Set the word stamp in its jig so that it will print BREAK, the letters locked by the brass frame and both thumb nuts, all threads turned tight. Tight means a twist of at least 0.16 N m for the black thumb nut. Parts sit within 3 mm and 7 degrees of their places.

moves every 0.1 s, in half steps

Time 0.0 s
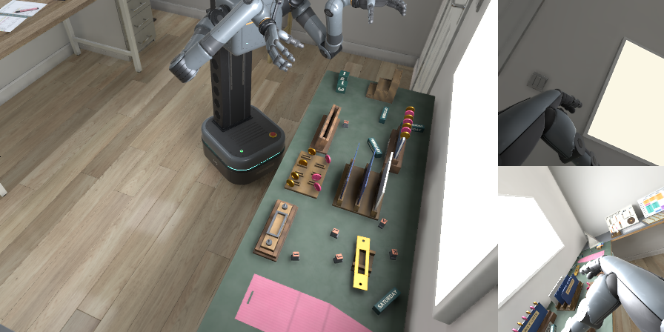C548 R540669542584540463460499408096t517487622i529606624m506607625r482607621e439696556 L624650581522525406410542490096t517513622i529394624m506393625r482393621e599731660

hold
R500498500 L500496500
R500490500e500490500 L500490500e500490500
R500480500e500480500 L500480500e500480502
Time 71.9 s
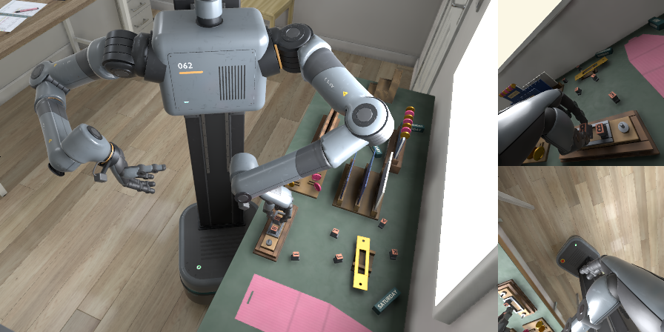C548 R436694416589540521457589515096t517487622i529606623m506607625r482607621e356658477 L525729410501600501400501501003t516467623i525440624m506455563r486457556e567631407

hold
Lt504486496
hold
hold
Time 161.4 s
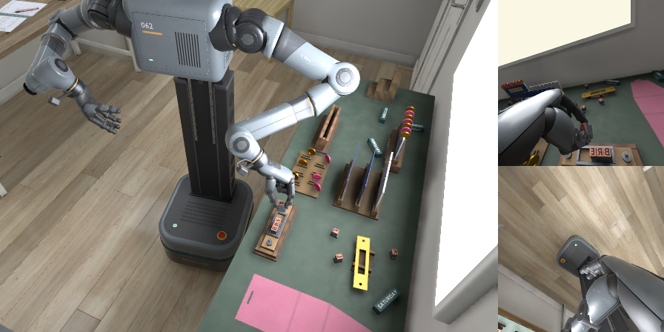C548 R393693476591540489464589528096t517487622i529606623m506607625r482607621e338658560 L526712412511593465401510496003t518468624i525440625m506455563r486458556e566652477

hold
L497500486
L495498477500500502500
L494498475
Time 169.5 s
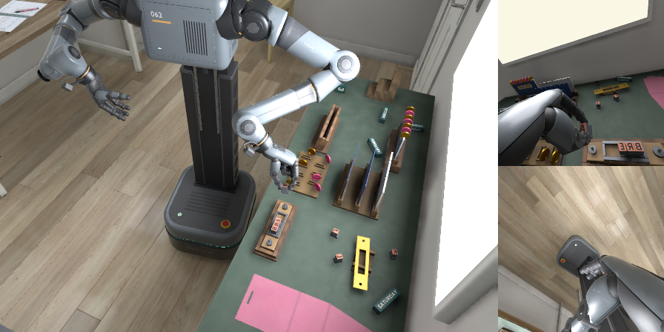C548 R397693492591540489464589528096t517487622i529606623m506607625r482607621e342658577 L530712428510593465401510496003t517468623i525440625m506455563r486458556e570654495

B531500500
B539500500
B536500500
B524500500
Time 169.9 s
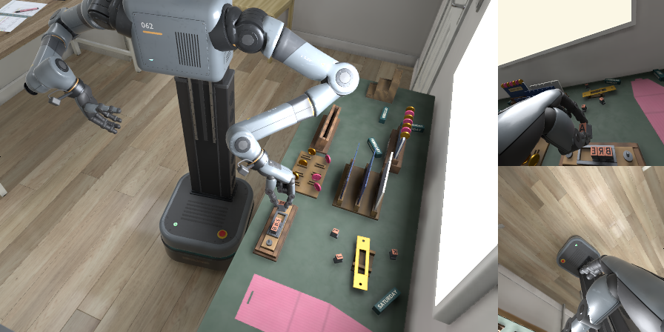C548 R393694475591540490465589529096t517487622i529606623m506607625r482607621e339658562 L526713411510593466401510496003t516468623i525440625m506455563r486458556e567654480

hold
hold
hold
hold
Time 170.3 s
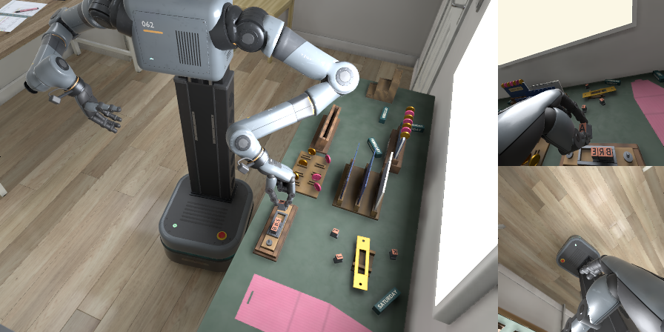C548 R393693477591540489464589528096t517487622i529606623m506607625r482607621e338658560 L526712413510593465401510496003t516468623i525440625m506455563r486458556e566654478

hold
hold
hold
hold
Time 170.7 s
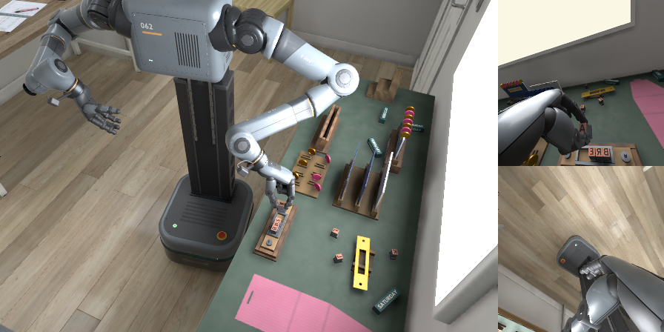C548 R393694476591540489465589528096t517487622i529606623m506607625r482607621e338658560 L526712411510593465401510496003t516468623i525440625m506455563r486458556e566654478

L498496492
L495496479
L494500473
L495502477498500500500
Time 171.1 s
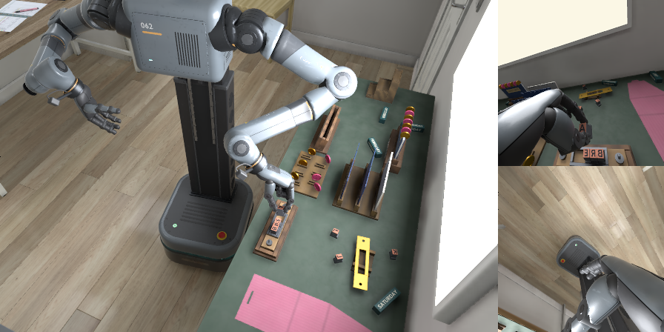C548 R393694476591540489465589529096t517487622i529606623m506607625r482607621e338658560 L525712407510593465401510496003t516468623i525440625m506455563r486458556e565655476

L497502488496500501500
hold
hold
hold
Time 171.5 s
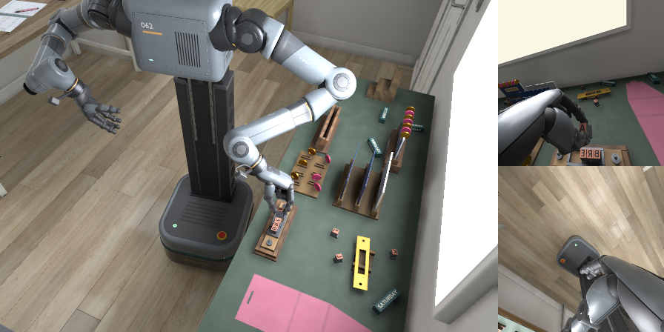C548 R393694476591540489464589528096t517487622i529606623m506607625r482607621e338658560 L525712406510593464401509496003t516468623i525440625m506455563r486458556e564656475

B499500500
B490500500
B476500500
B464500500
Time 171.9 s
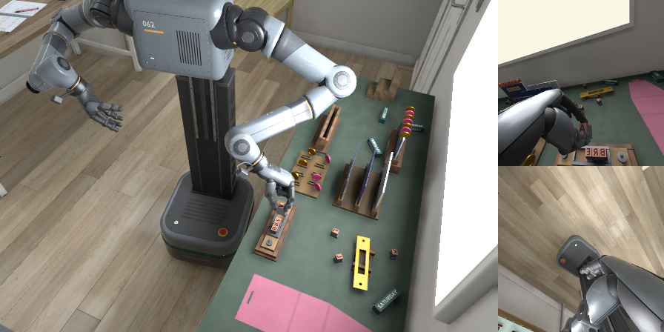C548 R394694481591540490465589529096t517487622i529606623m506607625r482607621e339658565 L526713412510593464401510496003t516468623i525440625m506455563r486458556e565656480

B461500500
B469500500
L499500496 B484500500
hold
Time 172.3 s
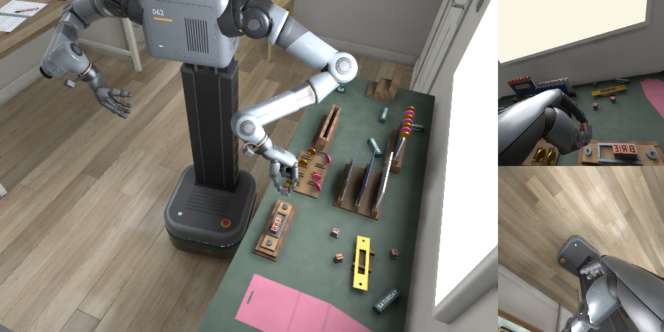C548 R397693495591540489464589528096t517487622i529606623m506607625r482607621e342658578 L529711425510592463400509496003t516468623i525440625m506455563r486458556e568656493

hold
hold
hold
hold
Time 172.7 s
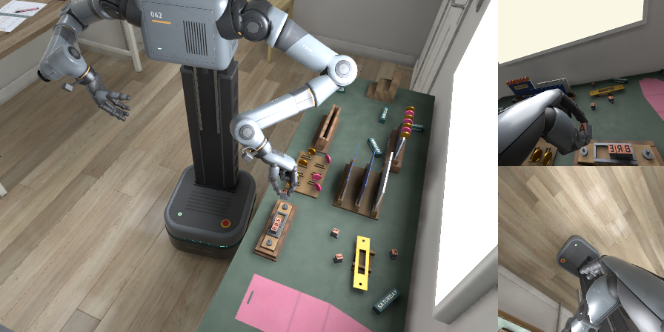C548 R397694493591540489465589528096t517487622i529606623m506607625r482607621e342658577 L529712423510593464401509496003t516468623i525440625m506455563r486458556e568656492

hold
hold
L501500506502500500500
L504498519504500501500
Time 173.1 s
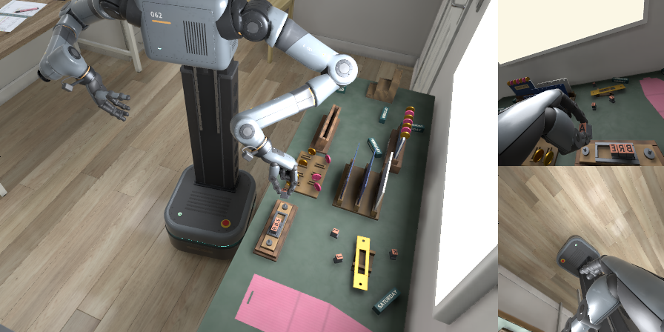C548 R397694493591540489465589529096t517487622i529606623m506607625r482607621e342658577 L529712424510593465401509496003t516468623i525440625m506455563r486458556e568656493

L506498527502500500500
L506502525
hold
L500502502502500500500
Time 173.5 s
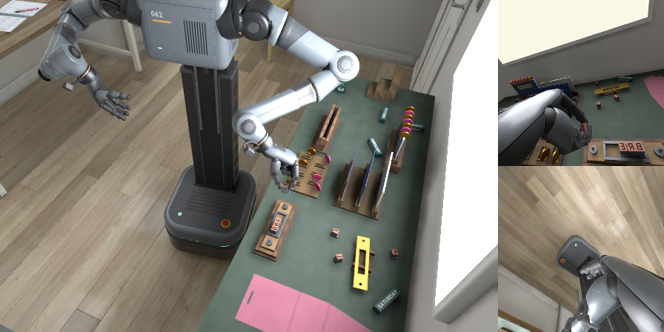C548 R397694493591540489465589528096t517487622i529606623m506607625r482607621e342658577 L530712429510593465401510496003t516468623i525440625m506455563r486458556e570654496

hold
hold
B501500500
B510500500
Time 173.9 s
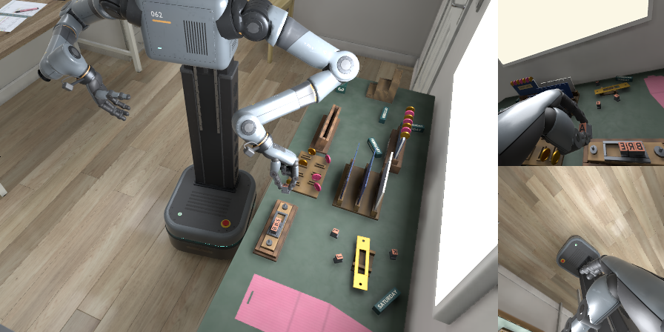C548 R397693493591540489464589528096t517487622i529606623m506607625r482607621e342658577 L530712428510593466401510496003t516468623i525440625m506455563r486458556e570654495

B524500500
B536500500
B539500500
B531500500
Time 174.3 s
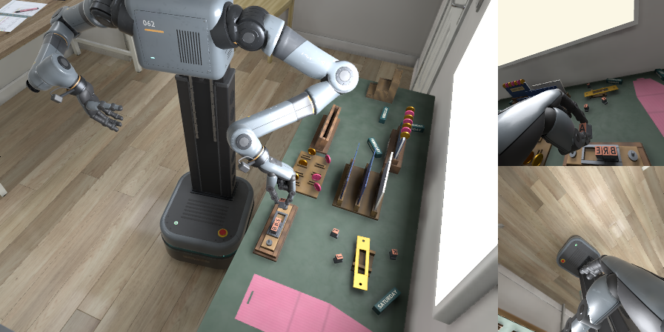C548 R393694477591540489465589529096t517487622i529606623m506607625r482607621e339658564 L526713412511594466401510497003t516468623i525440625m506455563r486458556e567654482

B516500500
hold
hold
hold
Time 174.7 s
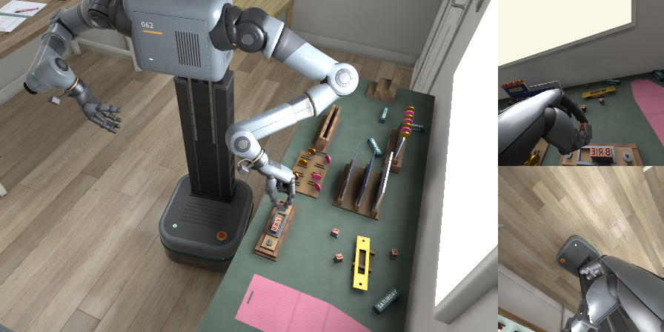C548 R393693477591540489464589528096t517487622i529606623m506607625r482607621e338658560 L526712412510593465401510496003t516468623i525440625m506455563r486458556e566654478

hold
hold
hold
hold
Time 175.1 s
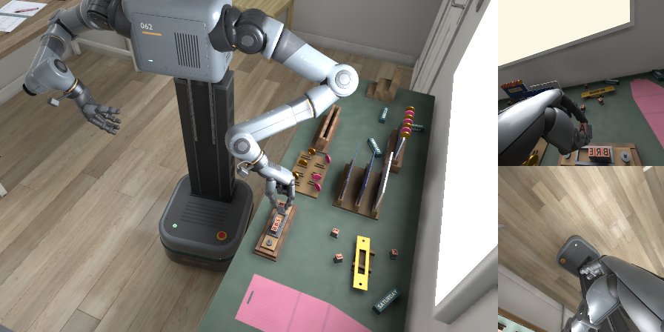C548 R393694475591540489465589529096t517487622i529606623m506607625r482607621e338658560 L526712411511593466401510496003t516468623i525440625m506455563r486458556e566654478

L499496494
L496496481498500502500
L494500475
L495502477498500500500
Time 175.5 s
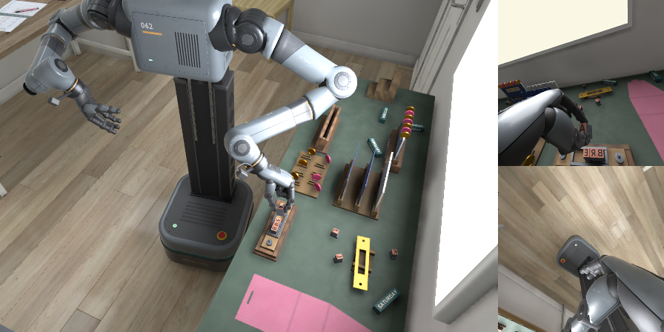C548 R393694476591540489465589528096t517487622i529606623m506607625r482607621e338658560 L525712407510593465400509496003t516468623i525440625m506455563r486458556e565655477

L497500486
L500500498498500498500
hold
L500500500
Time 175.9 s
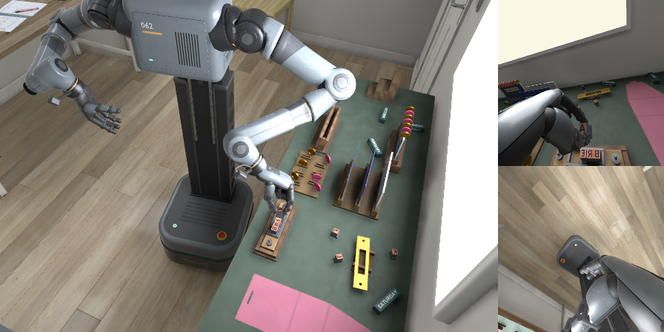C548 R393694476591540489465589528096t517487622i529606623m506607625r482607621e338658560 L525712406510593464401509496003t516468623i525440625m506455563r486458556e564657476

B499500500
B490500500
B476500500
B464500500
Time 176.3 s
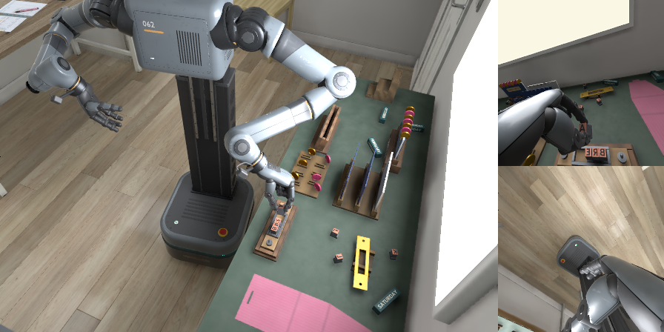C548 R394694481591540490465589529096t517487622i529606623m506607625r482607621e339658565 L526713412510593465401510496003t516468623i525440625m506455563r486458556e565657480

B461500500
B469500500
B484500499
hold
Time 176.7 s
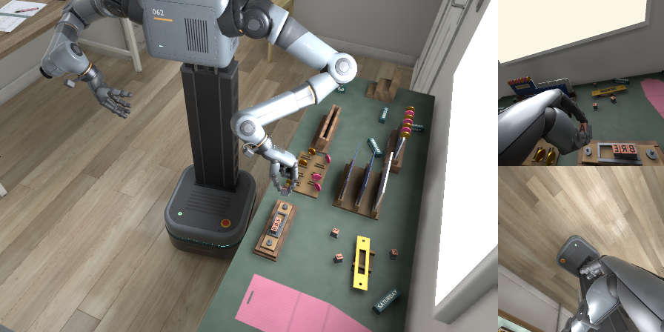C548 R397693495591540489464589528096t517487622i529606623m506607625r482607621e342658578 L529711425510592463400509496003t516468623i525440625m506455563r486458556e568657493

hold
hold
hold
hold
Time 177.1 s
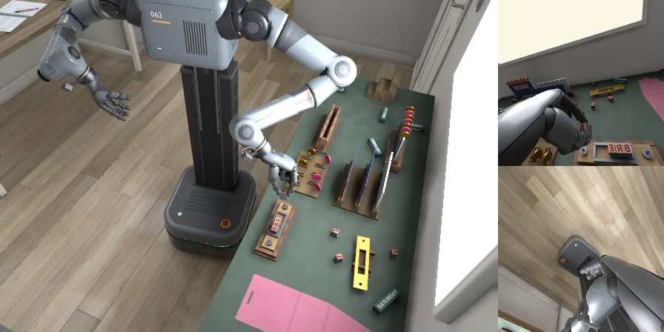C548 R397694493591540489465589528096t517487622i529606623m506607625r482607621e342658578 L529712423510593464401509496003t516468623i525440625m506455563r486458556e568657493

hold
hold
L501500506502500500500
L504498519504500501500
